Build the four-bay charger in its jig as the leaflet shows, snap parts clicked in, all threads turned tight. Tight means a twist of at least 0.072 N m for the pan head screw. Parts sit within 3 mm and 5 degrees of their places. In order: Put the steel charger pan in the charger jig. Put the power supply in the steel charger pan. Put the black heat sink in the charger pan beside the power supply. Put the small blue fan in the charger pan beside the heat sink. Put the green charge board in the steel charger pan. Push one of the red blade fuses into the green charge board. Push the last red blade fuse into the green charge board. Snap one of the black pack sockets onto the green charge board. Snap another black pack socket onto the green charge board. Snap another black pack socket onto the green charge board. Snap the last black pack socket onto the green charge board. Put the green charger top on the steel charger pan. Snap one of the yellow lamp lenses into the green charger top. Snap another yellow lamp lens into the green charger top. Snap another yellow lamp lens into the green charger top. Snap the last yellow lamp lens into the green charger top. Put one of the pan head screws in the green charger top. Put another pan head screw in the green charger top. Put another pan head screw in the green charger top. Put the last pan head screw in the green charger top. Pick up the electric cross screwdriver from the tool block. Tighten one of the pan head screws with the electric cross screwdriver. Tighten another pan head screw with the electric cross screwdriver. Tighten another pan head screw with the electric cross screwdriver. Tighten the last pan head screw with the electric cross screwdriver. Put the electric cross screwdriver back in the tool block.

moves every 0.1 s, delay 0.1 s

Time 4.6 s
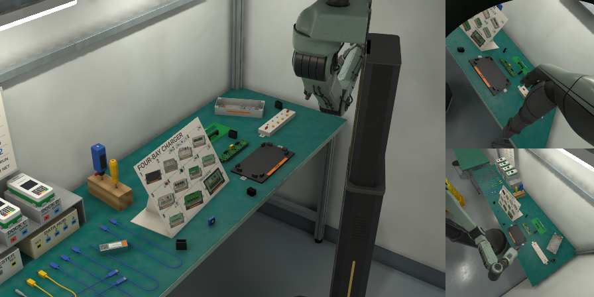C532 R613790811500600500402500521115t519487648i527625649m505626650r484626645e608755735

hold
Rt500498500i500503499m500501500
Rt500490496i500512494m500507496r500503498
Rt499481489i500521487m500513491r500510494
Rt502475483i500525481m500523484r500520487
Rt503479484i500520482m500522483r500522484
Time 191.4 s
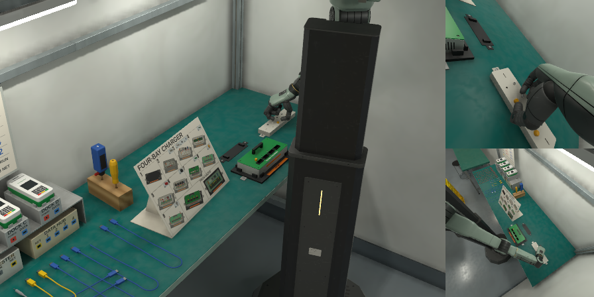C532 R571851869499600501401499511013t522533629i523579630m508552589r486548580e608752796

R500509501499501500500t500505500i501496500
R500510501i501495500e499476526
Ri501496500e499483518
Ri500496501e500494506
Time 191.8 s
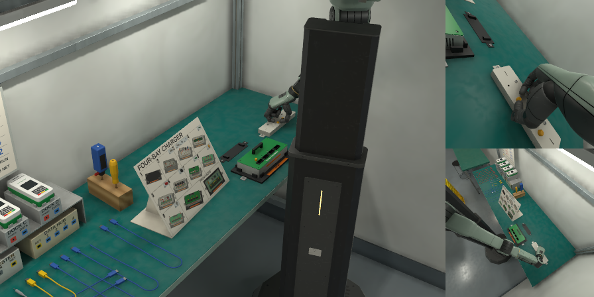C532 R571854870498600500401499512006t523538629i524574630m508552589r486548580e607745804

Rt500501500i500496501e500500501
R500499499500500500500t500502500i500495500e500502501
R500500500t500503500i501495500e500501500
Rt500504500i501494500e500501501
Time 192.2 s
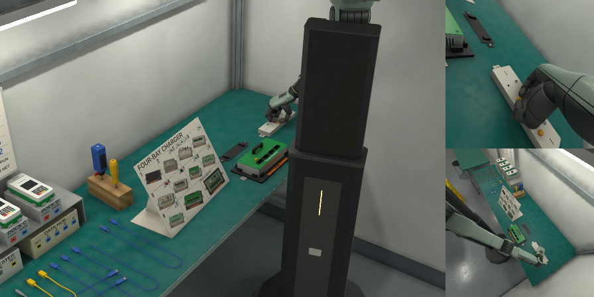C532 R571854870499600500401499512001t523540629i524569631m508552589r486548580e607745804

Rt500504500i501495500
Rt500501499i500499499
Rt500503498i500498498m500500497r500500497
Ri500498497m500499496r500500496
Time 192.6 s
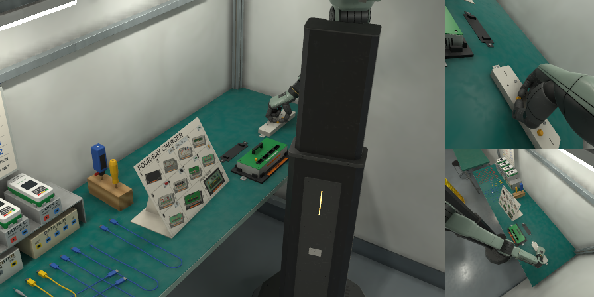C532 R571854870499600500401499512000t522541629i525567631m508552589r486548579e607745804

Rt500505498i500496498
Rm500500496r500500496
R500499500i501496499m500500496
R500495500m500500496r500500497
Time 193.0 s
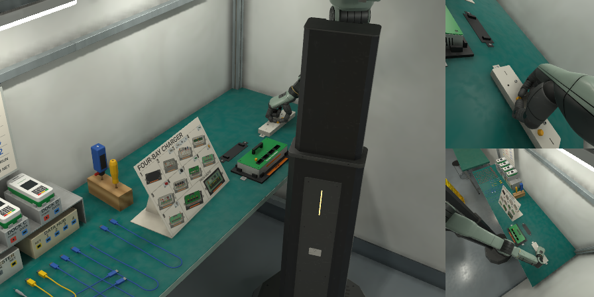C532 R571854870499600500401499512000t522541629i525567631m508552584r486548574e607745804

R500491500m500500496r500501497
R500486500
R500482499
R499479497500499501500i500496498m500501498r500501498
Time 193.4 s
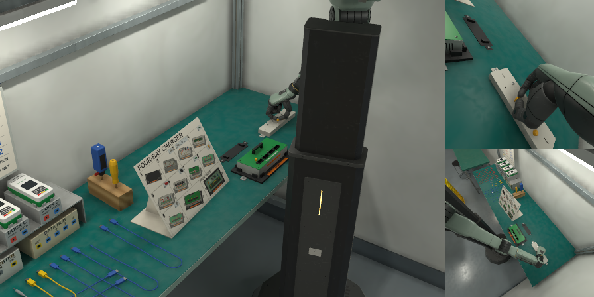C532 R571848870499600500401499512000t522542629i525566631m508552580r486549571e608753795

R498476494500497500500
R495476484499494500500
R492478474499491500500
R489481465500487500500
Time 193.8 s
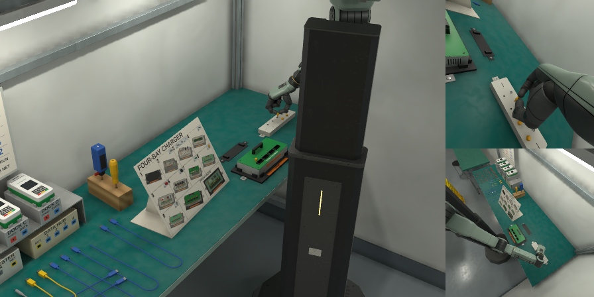C532 R569838863498600500400498503000t522542629i525566631m508553578r486550569e608760784

R485488452500483500500
R483495442499479500500
R481499438498477500500
R481500439498477501500
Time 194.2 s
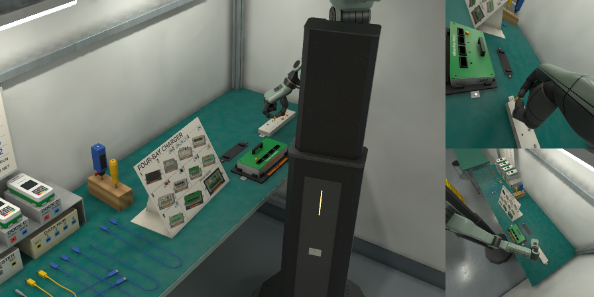C532 R562834839499600500403499474000t522542629i525566631m508553578r486550569e606768768

R481501439499477501500
R481501438499477500500
R481501438499477500500
R481501438498477501500
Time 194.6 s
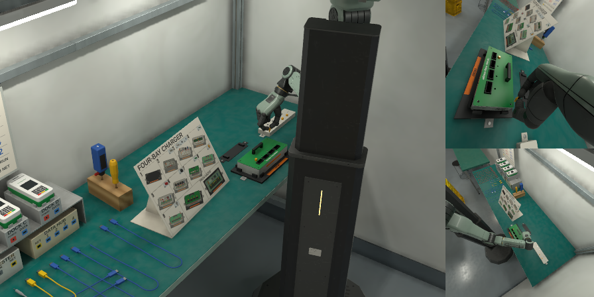C532 R554834813499600500418499443000t522542629i525566631m508553578r486550569e605772753

R481501439498477501500
R483505444499479500500
R486513454499483500500
R490518468498488501500
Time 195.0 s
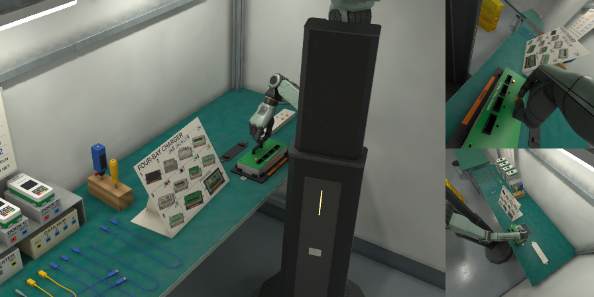C532 R547837789500600500439500421000t522542629i525566631m508553578r486550569e606774743

R495518484
R499513496
R500506499
R500502500
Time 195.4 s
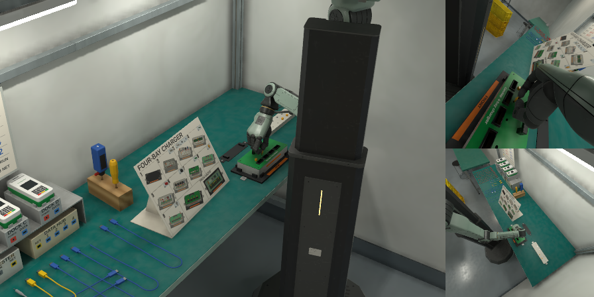C532 R546842784499600498443498418000t522542629i525566631m508553578r486550569e606774742

R500500500500499500500
R500500500
R500500500500500500500
hold
hold
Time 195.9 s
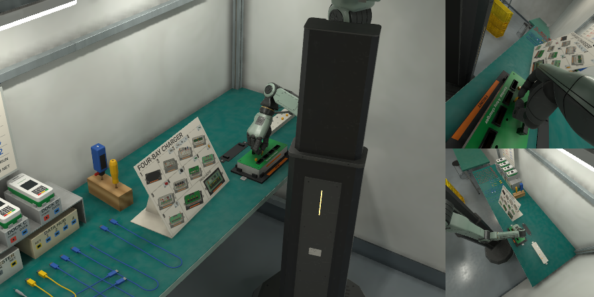C532 R546842784499600498443498418000t522542629i525566631m508553578r486550569e606774742

R500506499
R500511499t502504498m500501500r500501500
R500507499
R500502500501500501500
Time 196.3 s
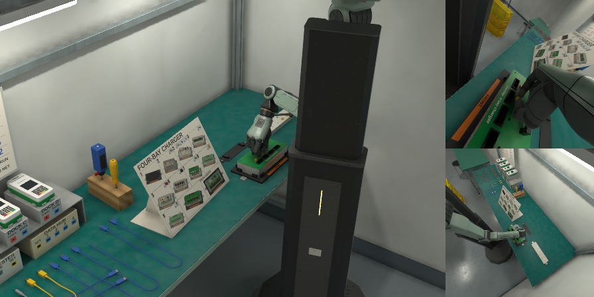C532 R546845784499600498443498418000t523542629i525566631m508553578r486551569e605774742

hold
R501500499500500500500
Rt500505498i501495498
R500501500t501509496i502492496
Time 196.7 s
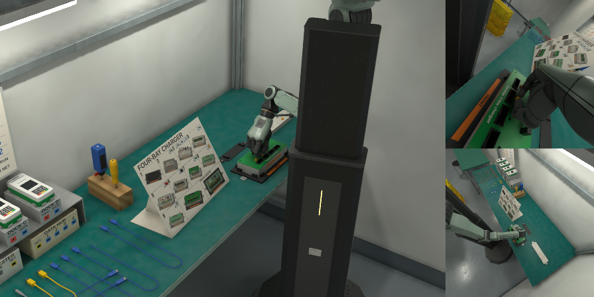C532 R546845784499600499443498418000t523542629i525566631m508554578r486551569e606774742

R500502500m500500499r500500499
R500503500t501507497i501494497m500500498
R500506500t501508497i501493496
R500509500t501509496i501492495r500501499
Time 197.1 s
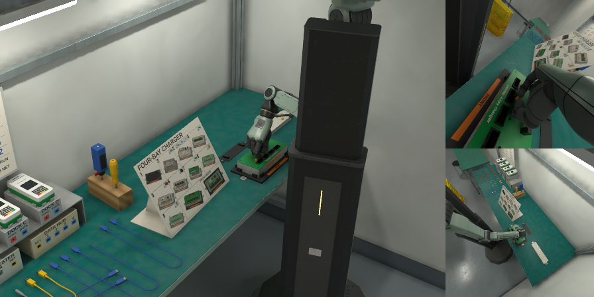C532 R546846784498600499443498418000t523542628i525566631m508554576r486551569e605774742

R501511499t501510496i501491495
R501510499t500511496i501489495
R501510499t501512495i502488495
hold
